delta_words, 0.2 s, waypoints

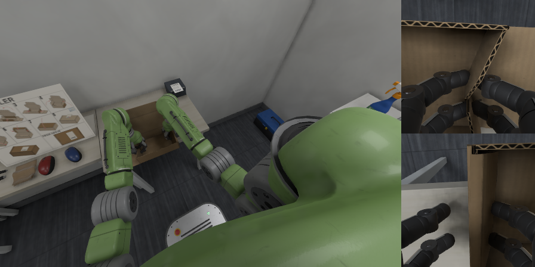R -147 656 440, -5 99 10, -90 0 -43, 40, tips 18 -25 146, 18 31 147, -18 29 147, -18 -23 146. L -325 665 345, 0 100 0, -90 0 -44, 0, tips 18 8 146, 18 -5 144, -18 -3 143, -18 10 146. Base. Camera 1472, 0 83 56, 100 0 0

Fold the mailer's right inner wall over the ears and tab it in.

R right 7 down 5 away 3 tipright 1 close 15t500504500i500498499m500499500r500505500 L down 1 tipaway 0t501477487i500529480m500528481r500469482 B500500500
